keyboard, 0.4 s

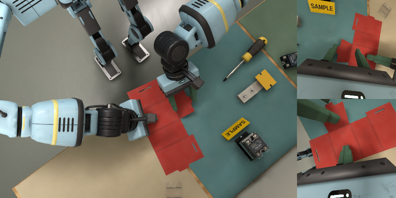R 10 877 117, 56 82 15, 28 -1 -96, 0. L 106 837 162, 24 82 -52, -89 -2 -46, 56. Base. Camera 894, 0 98 20, 100 0 0

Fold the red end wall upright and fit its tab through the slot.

L> a19 r10 s5 k1 l1 x29
